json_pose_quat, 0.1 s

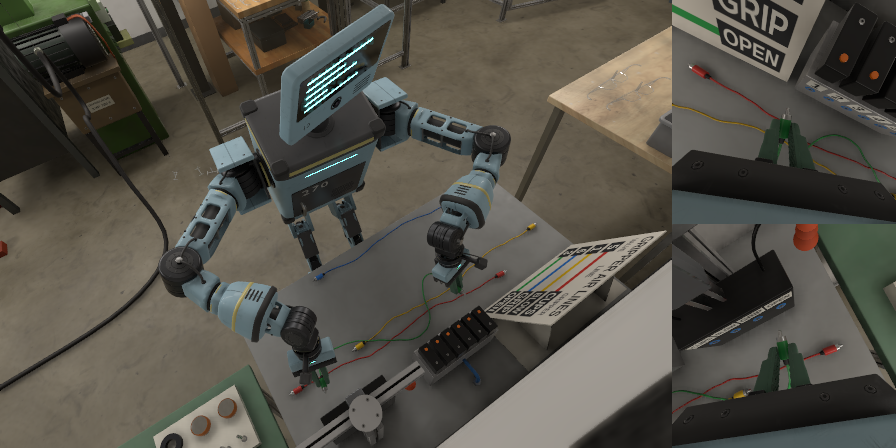R 609 -287 100, 38 -4 -93, -17 -99 -3, 14. L 566 170 98, 32 11 -94, 33 -95 0, 14. Base. Camera 881 -268 1119, -55 19 -81, 45 89 -10
{"right": {"position": [0.609, -0.287, 0.100], "rotation": [0.001, 0.977, -0.086, 0.193], "gripper": 0.014}, "left": {"position": [0.566, 0.170, 0.098], "rotation": [0.029, -0.972, -0.163, -0.167], "gripper": 0.014}, "base": [0.000, 0.000, 0.000]}

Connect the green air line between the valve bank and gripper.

{"right": {"position": [0.616, -0.301, 0.096], "rotation": [-0.007, 0.982, -0.007, 0.187], "gripper": 0.000}, "left": {"position": [0.578, 0.121, 0.093], "rotation": [0.012, -0.981, -0.091, -0.170], "gripper": 0.000}}
